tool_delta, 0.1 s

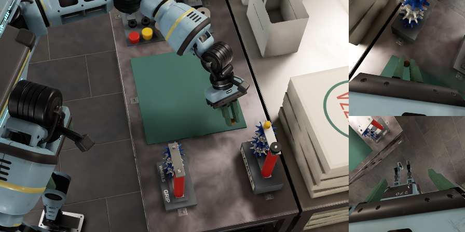R -231 930 461, 0 100 0, -21 0 -98, 110. L 177 1285 763, 26 84 -47, -87 0 -49, 16. Base. Camera 1334, 0 86 52, 100 0 0

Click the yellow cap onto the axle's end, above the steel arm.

R500500500 L514534470500500500484 B500500500
